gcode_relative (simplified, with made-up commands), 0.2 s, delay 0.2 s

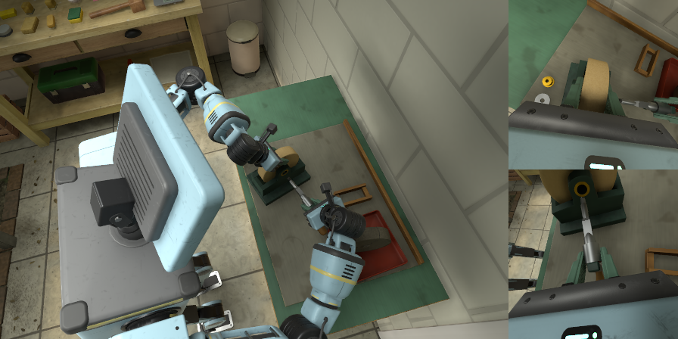R 533 24 977, -15 65 -74, 98 22 0, 27. L 505 199 1026, 62 13 -77, 21 -98 0, 36. Base. Camera 289 -301 1922, 11 47 -87, 94 -33 -6

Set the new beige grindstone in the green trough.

T1 G91 G1 X0.0 Y0.0 Z0.0 A0.0 B0.0 C0.0 S0.3
T2 G91 G1 X0.5 Y-0.8 Z-0.6 A-0.2 B0.0 C0.0 S25.9
